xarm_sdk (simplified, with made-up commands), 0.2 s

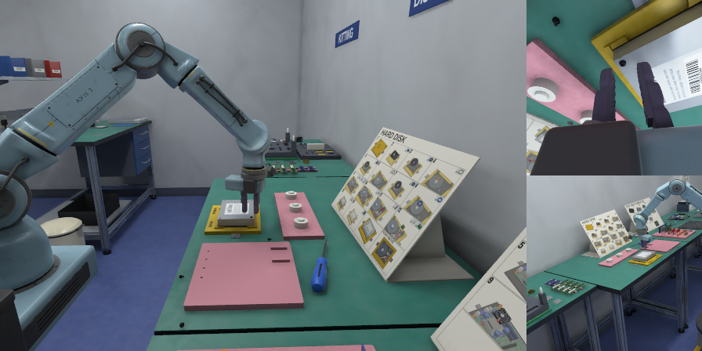R 287 -497 887, 0 0 -100, 32 95 0, 22. Base. Camera -508 -496 1219, 96 -3 -29, -3 -100 0
arm.set_servo_cartesian([286.7, -496.8, 887.2, 179.9, 0.1, 161.4])
arm.set_gripper_position(260)
base.move(0.0, 0.0, 0.0)

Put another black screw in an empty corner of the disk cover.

arm.set_servo_cartesian([284.1, -501.1, 890.2, 179.9, 0.1, 176.4])
